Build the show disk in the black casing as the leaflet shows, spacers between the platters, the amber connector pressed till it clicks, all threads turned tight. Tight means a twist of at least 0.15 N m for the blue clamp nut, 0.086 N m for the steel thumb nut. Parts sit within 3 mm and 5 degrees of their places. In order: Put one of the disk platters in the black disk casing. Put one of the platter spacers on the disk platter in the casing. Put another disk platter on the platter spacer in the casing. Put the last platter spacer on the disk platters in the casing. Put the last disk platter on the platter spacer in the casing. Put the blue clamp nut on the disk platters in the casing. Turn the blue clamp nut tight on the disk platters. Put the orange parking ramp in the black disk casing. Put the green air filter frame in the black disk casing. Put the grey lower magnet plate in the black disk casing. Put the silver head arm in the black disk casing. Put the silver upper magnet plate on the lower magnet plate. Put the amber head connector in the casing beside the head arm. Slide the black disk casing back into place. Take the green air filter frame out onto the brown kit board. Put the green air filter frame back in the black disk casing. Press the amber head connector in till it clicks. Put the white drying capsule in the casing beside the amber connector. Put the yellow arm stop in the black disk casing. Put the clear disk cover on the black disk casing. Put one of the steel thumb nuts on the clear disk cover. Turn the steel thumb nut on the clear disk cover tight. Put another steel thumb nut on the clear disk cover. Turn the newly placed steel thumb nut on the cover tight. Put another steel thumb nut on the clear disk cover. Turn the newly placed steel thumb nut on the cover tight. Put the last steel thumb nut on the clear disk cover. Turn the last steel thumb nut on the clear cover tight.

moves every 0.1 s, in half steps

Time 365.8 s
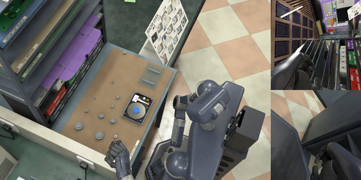C561 R546999377478596517440500420001t517534607i519555609m506544564r490541558l478541553e585927462 L480795345423524559464560428010t517471606i518435607m506457574r490460566l479461560e526868275

Re532510494
Rt502505498i501495497r500501499l500500499
hold
hold
R500498500
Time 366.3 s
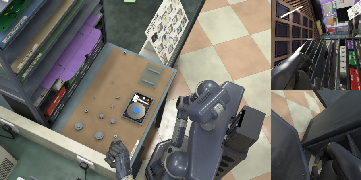C561 R546999377478596517440500420001t518534607i519555608m506544564r490542557l478541552e589928461 L480795345423524559464560428010t517471606i518435607m506457574r490460566l479461560e526868275

R500494500 L503494503
R501488502e502490499 L503488503e500490500
R503482501e504482498 L503480501e500482500
R502476499e503476497 L503476501e500478500
R502472499e501470497 L503470501e500472500
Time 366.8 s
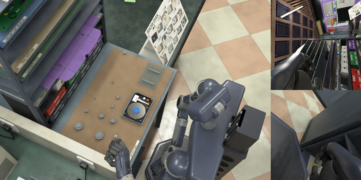C561 R546999377478596517440500420001t519534607i519555608m506544564r490542557l478541552e589925461 L480791345423524559464560428010t517471606i518435607m506457574r490460566l479461560e526864275

R500464500e499464498 L503464501e500466500
R500458500e500460500 L504458500e500460500
R501452502e498458501 L504452500e498454501
R501448502e497456503 L503446501e496450500
R503452501e498458501 L503450501e498452501
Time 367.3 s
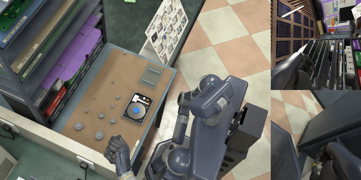C561 R546989377478596516440500420001t519534607i519555608m506544564r490542557l478541552e589913462 L480779345423524559464560428010t517471606i518435607m506457574r490460566l479461560e526852275

R503456501e500460500 L503454501e500456500
R500458500e499460498 L503458501e500460500
R500460500e499460498 L503460503e500462500
R501460502e499460498 L503460503e500462500
R503458501e500460500 L504458500e500460500
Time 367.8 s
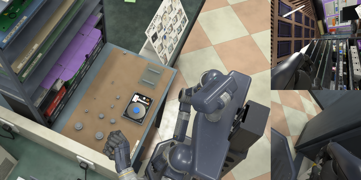C561 R546978377478596517440500420001t519534607i519555608m506544564r490542557l478541552e589902462 L480768345423524559464560428010t517471606i518435607m506457574r490460566l479461560e526840275

R502460499e501460497 L504458500e500460500
R500460500e501460497 L503458501e500460500
R501460502e499460498 L503460501e500462500
R501458502e500460500 L503458501e500460500
R502458499e499460498 L503458503e500460500
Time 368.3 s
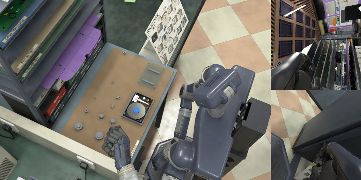C561 R546968377478596517440500420001t519534607i519555608m506544564r490542557l478541552e589891462 L480758345423524559464560428010t517471606i518435607m506457574r490460566l479461560e526829275

R502460499e501460497 L505458502e500460500
R503458501e500460500 L504456500e498458501
R501458502e500460500 L503456501e498460501
R501460502e499460498 L503460503e500460500
R501460502e501460497 L503460503e502462499
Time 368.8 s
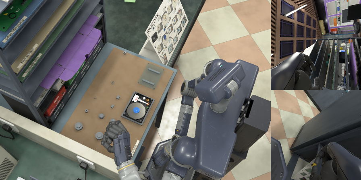C561 R546956377478596517440500420001t519534607i519555608m506544564r490542557l478541552e589879462 L480746345423524559464560428010t517471606i518435607m506457574r490460566l479461560e526817275

R502460499e501460497 L504460500e500462500
R502458499e499460498 L504456500e500460500
R503458501e500460500 L503456501e500458500
R501460502e500460500 L503460501e500460500
R501462502e501460497 L503462503e500464500
